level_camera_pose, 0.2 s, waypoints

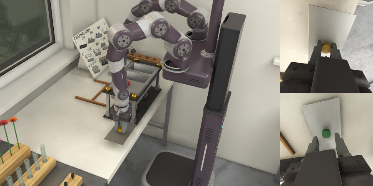R -78 1014 1859, 1 100 0, 40 0 92, 46. L -54 1015 1198, 0 100 0, 92 0 -40, 27. Base. Camera 1861, 2 55 83, 100 -4 0
R481753715501600500540500592046 L486754549500600500592500460027 B500500500

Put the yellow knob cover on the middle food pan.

R481753715500600500539500592046 L486726549500600500592500460022
